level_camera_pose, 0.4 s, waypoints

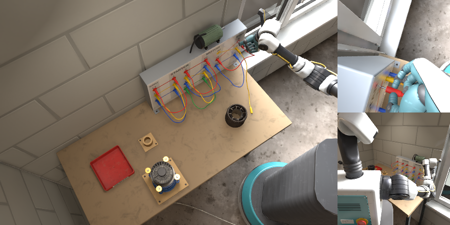R 310 1202 872, -79 62 4, 59 73 33, 1, tips 17 35 106, 19 56 108, 7 45 62, -11 43 56, -22 42 51. Base. Camera 1418, -4 92 39, 100 5 0
R578801468421562504559573533001t500500500i500500500m500500500r500500500l500500500 B500500500

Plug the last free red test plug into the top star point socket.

R578800469421562504559573533000t502507497i501493496r501499500l501499500
